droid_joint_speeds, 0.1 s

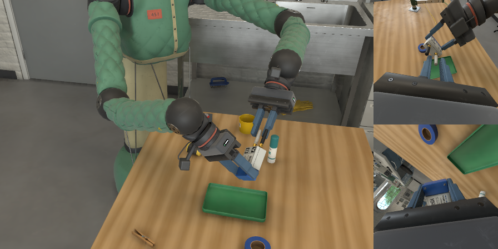R joints 61 18 -16 60 55 -78 89, 1124 -265 156, 53 53 -67, -79 3 -61, 54. L joints 86 12 -80 62 92 -42 156, 1064 -180 213, 43 -69 -58, -89 -43 -16, 20. Torso joints 631. Camera 1659 -738 747, -73 42 -54, 50 87 0

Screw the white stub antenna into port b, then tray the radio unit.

[0.00, 0.00, 0.00, 0.00, 0.00, 0.00, 0.00, 0.60, 0.01, -0.01, -0.01, 0.00, -0.03, 0.01, 0.00, 1.00, 0.000]
